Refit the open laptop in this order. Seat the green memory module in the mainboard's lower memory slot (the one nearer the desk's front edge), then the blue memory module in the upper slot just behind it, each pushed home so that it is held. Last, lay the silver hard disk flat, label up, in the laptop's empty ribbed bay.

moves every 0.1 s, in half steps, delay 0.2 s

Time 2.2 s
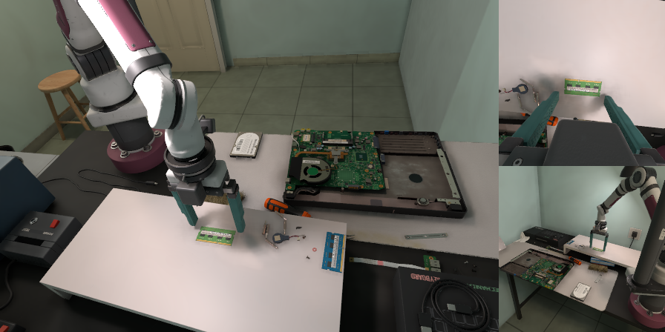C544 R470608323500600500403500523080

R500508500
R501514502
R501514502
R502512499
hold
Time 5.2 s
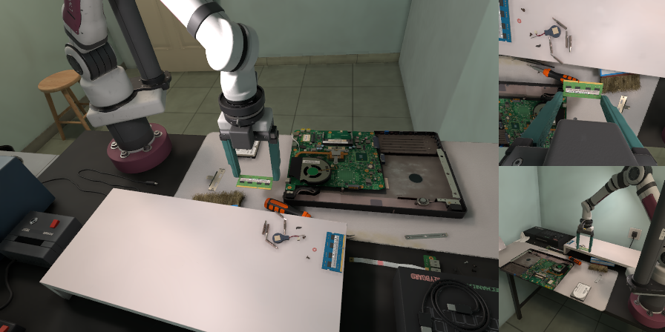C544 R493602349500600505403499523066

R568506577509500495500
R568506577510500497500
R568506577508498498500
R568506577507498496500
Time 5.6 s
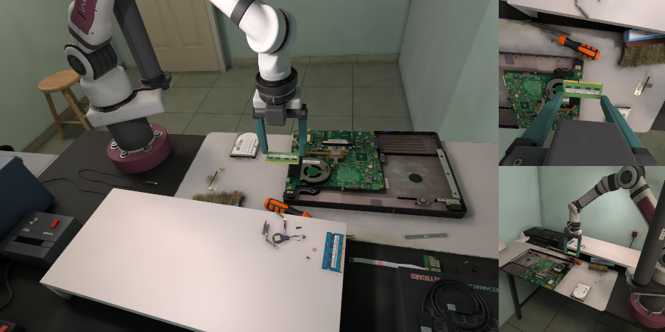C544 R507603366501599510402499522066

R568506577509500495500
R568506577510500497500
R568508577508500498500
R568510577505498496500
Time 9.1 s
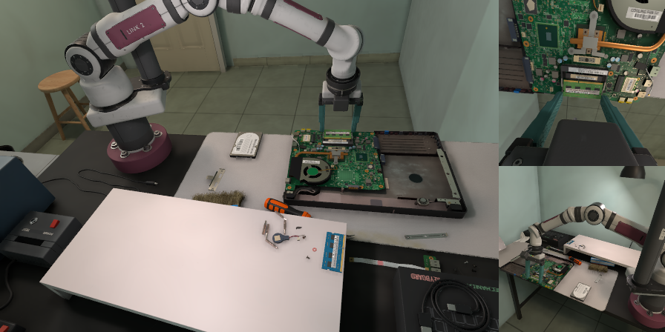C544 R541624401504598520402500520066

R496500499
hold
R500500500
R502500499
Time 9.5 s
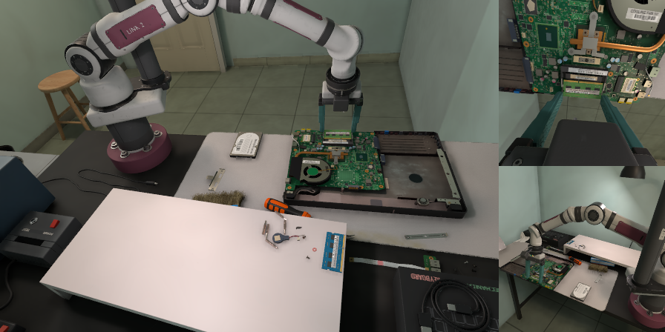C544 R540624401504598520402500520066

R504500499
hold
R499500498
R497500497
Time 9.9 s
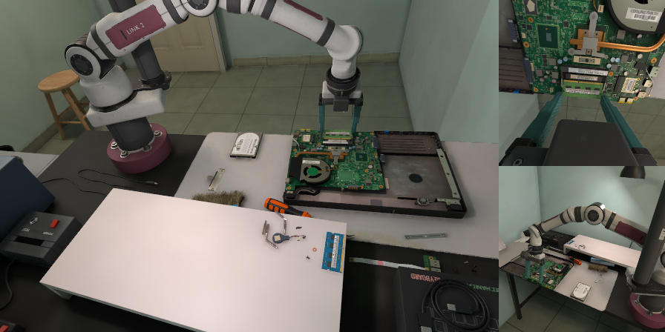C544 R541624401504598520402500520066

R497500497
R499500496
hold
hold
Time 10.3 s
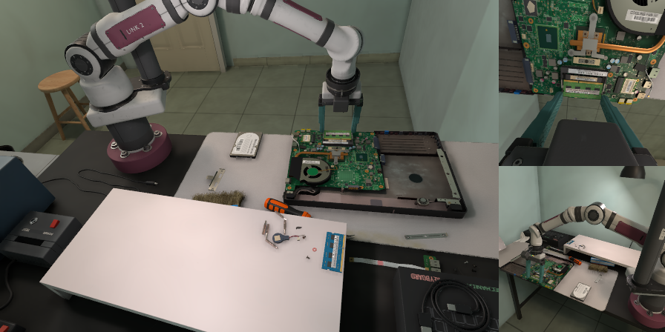C544 R540624401504598520402500520066

R500500500
hold
R500500500500500500510
R500500500500500500508
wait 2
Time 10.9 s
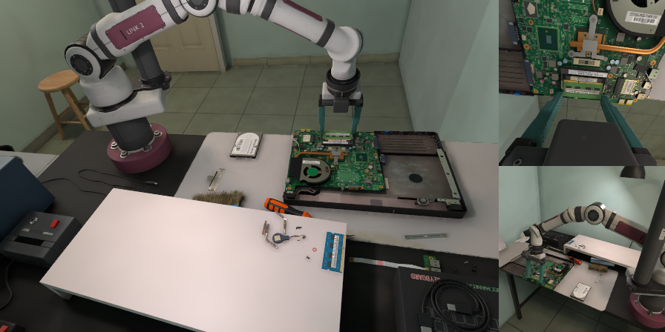C544 R540624400504598520402500520075

R500498500
R500494500
R499492498494500502500
R500494494484502503500
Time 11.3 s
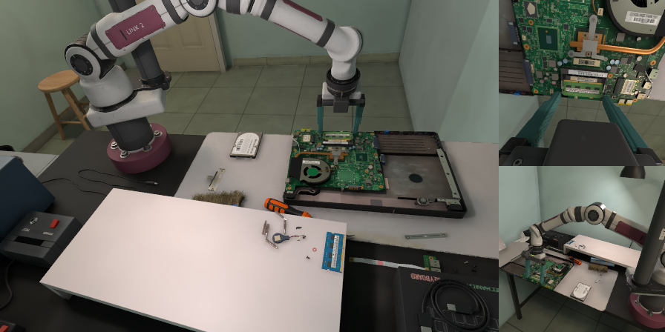C544 R540623400504598520402500520074

R498496488476502505500
R498496488473500506500
R499498490476500505500
hold
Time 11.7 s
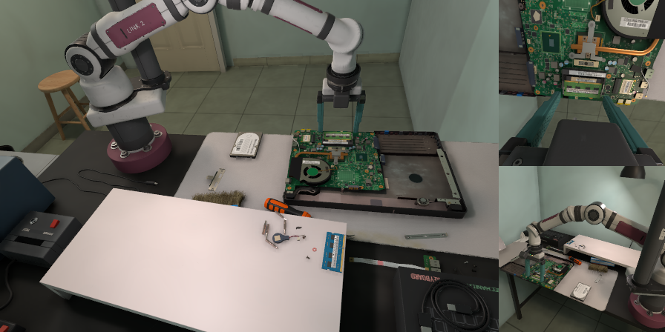C544 R540622399502599511402500521074

hold
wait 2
R498502501500500500462
R498506501
R500506500
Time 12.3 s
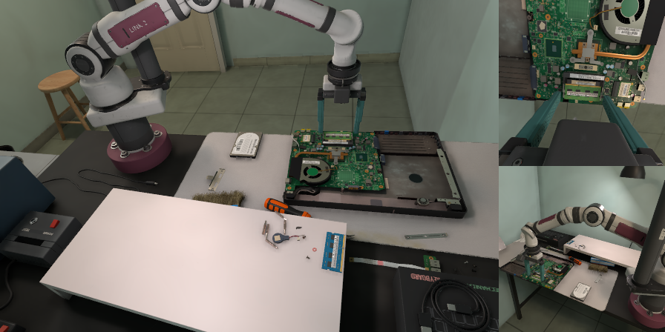C544 R540622398500600500402500521074

R500506500
R500508500
R500508500
R500508500
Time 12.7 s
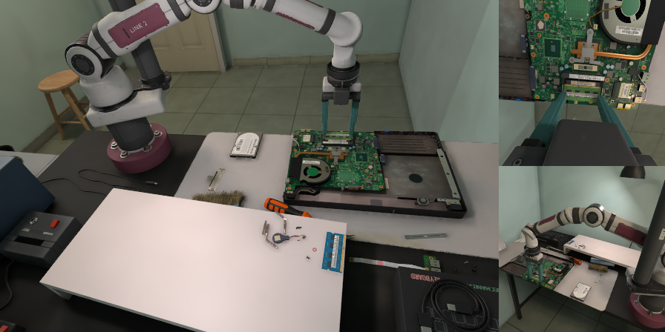C544 R540623398500600500402500521039

R500508500
R500508500
R500508500
hold
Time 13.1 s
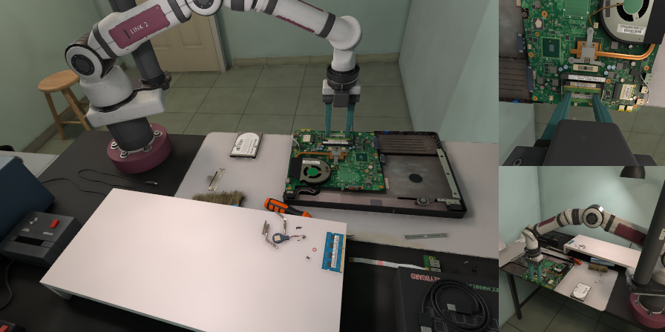C544 R540625398500600500402500521036

hold
R500502500
R500494500
R500486500
R500480500
hold
R500496500
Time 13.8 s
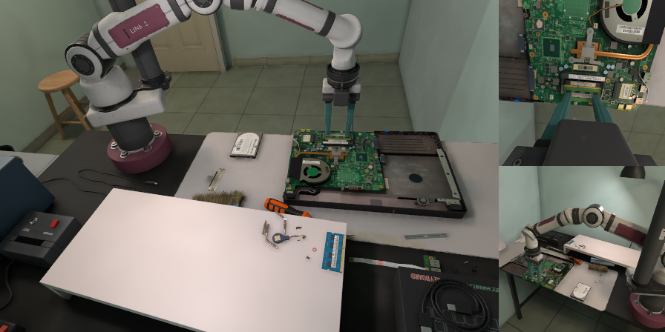C544 R540623398500600500402500521036

hold
hold
R500486500500498500540
R499468498500496500540
R500446492500488500540
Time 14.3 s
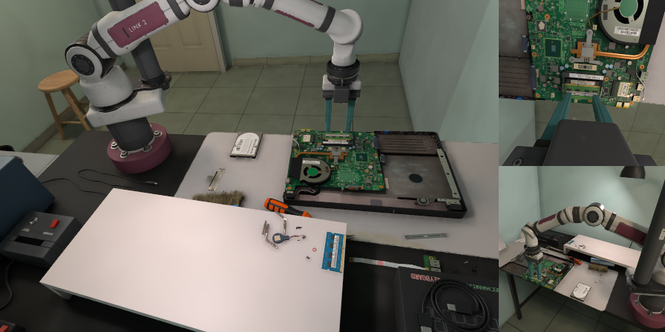C544 R540621398500600500402500520036

R497432482500480500537
R490432461499472498500
R482442441497468499500
R477462427497464499500
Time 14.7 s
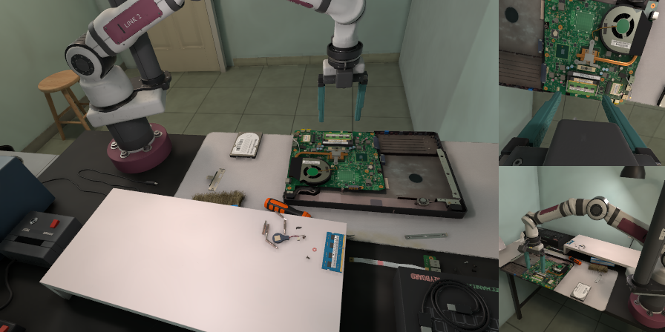C544 R539608393501600500400501507080

R477478426497464499500
R479490427497464499500
R480496429498464501500
R481498431498464501500
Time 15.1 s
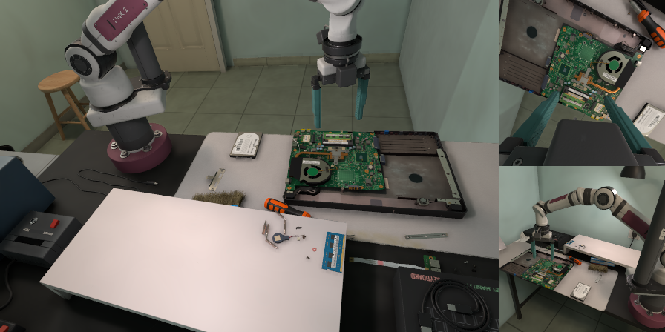C544 R534602378503600499402503480080

R481498431497462499500
R481498433497462499500
R482496434496464499500
R482496434495464497500
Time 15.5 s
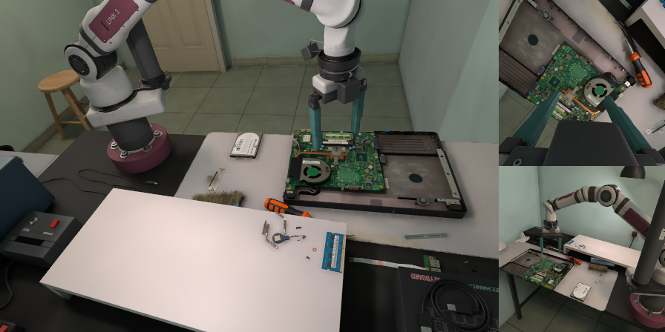C544 R530602363504600500411504454080

R481496433495464497500
R479498433497464499500
R481498433497464499500
R481498431496464499500
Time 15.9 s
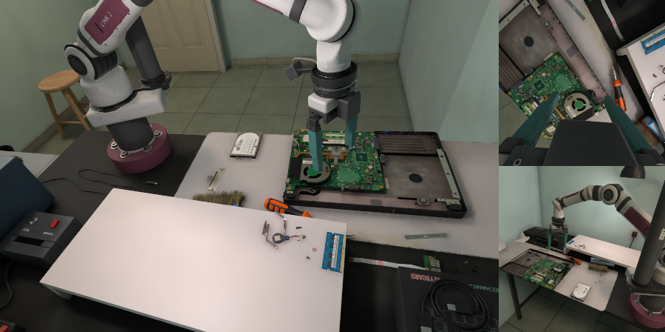C544 R526601349506600499426504432080

R479498427496464499500
R478496423496464499500
R476496417496464499500
R474500410495464497500
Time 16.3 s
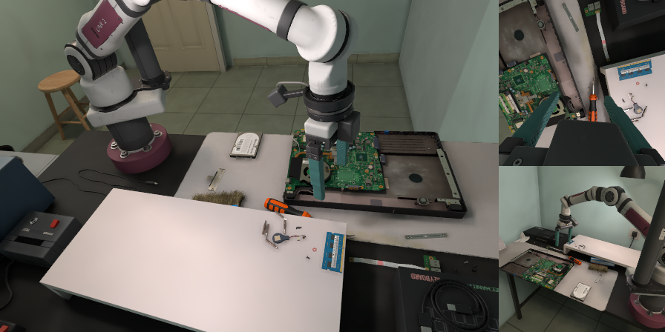C544 R522600333507600499447503415080

R473506406495466497500
R476518415496476499500
R481530431496486501500
R489536457
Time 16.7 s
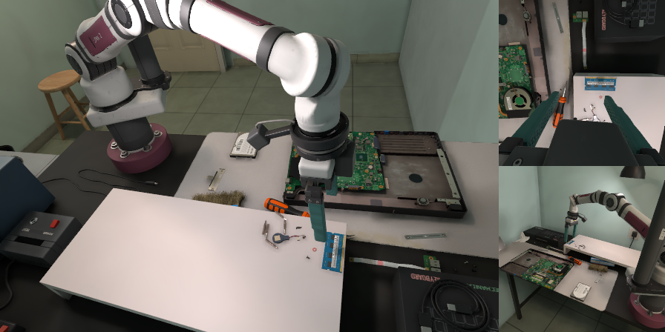C544 R517602315509600498468501405080

R497532484497498499500
R501520497
R502506499
hold
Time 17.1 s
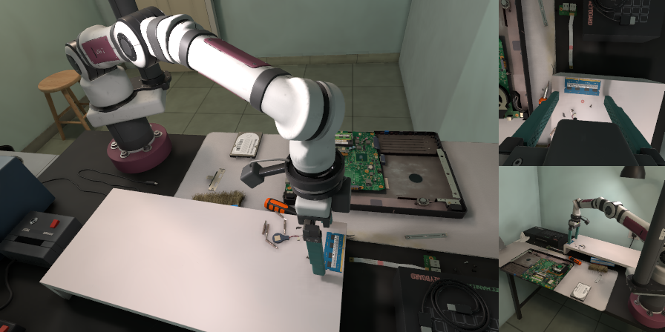C544 R515608309509600497471500404080

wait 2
R502506499
R503514501
R501514502
R500512500
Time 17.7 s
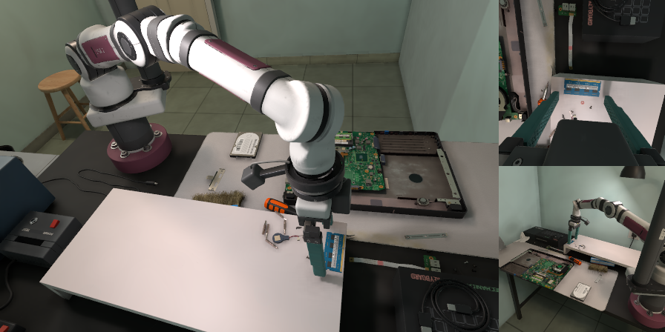C544 R516609309509600497471500404080

hold
hold
hold
R500502500500500500460
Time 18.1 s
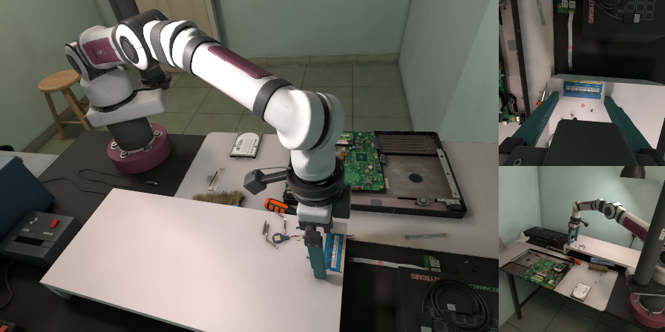C544 R516611309509600497471500404080

R500502500500500500460
R500502500500500500460
R500502500500500500460
R500502500500500500490
R500502500500500500490
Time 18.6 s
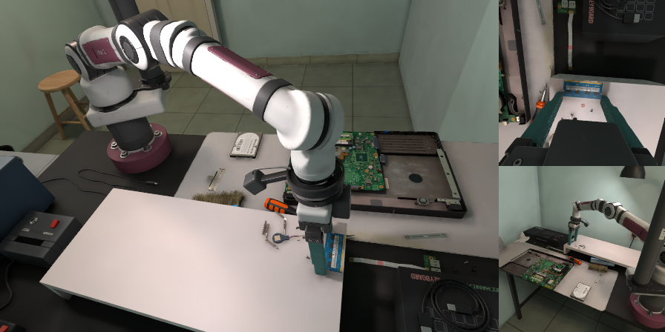C544 R516611309509600497471500404066

R500496500500500500490
R500484500
R500470500
R501464502500500500460
R498476501500500500460
R498494501501500502460
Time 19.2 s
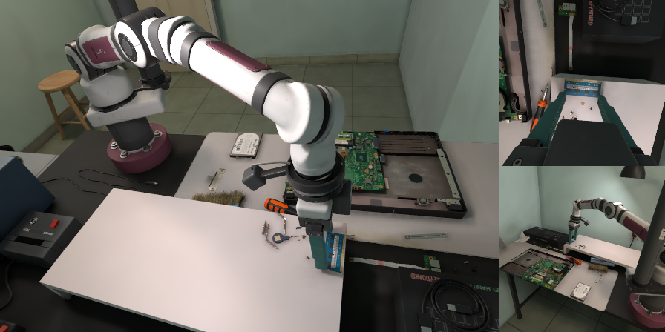C544 R516607309509600497471500404050

R500500500500500500472
hold
R500500500
hold
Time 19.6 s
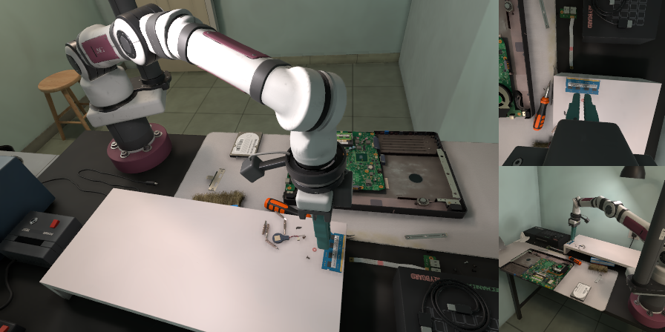C544 R516605309509600497471500404000

R500500500500500500540
R502502499500500500540
R504506499499500498540
R504510499499500498540
R506512498499500498540
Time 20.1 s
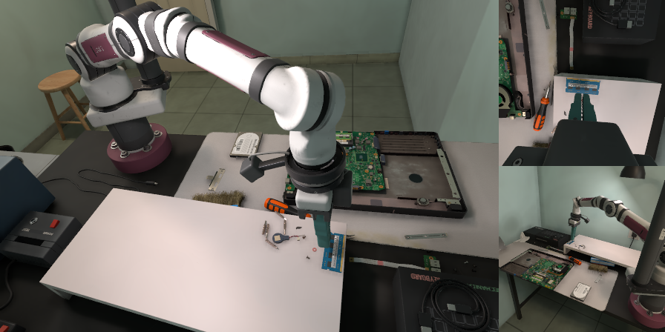C544 R516605309510599497471500404009

R506512498499500498540
R506510498499502498528
hold
R502502499500500500500
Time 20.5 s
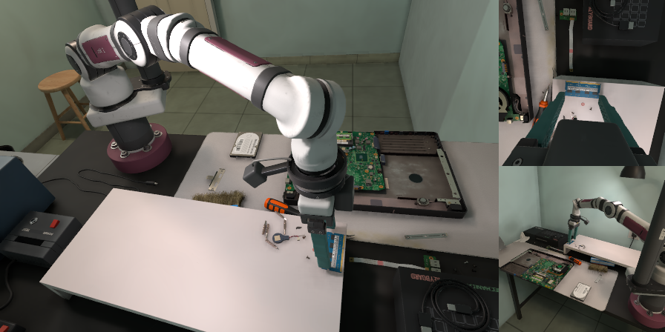C544 R517607309511599497471500404074

hold
hold
hold
R500506500
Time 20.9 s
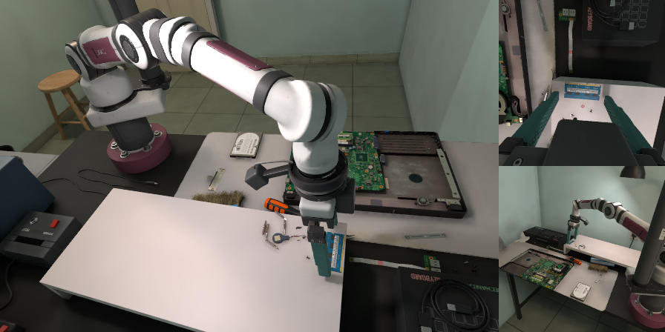C544 R517608309511599496470500404080

R500514500
R500516500
R499512498
R499508498
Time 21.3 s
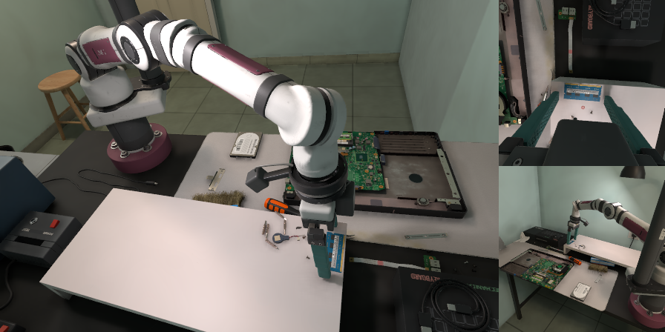C544 R517610309511599497470500405080

hold
hold
R500502500499500498460
R500502500499500498460
R500502500500500500460
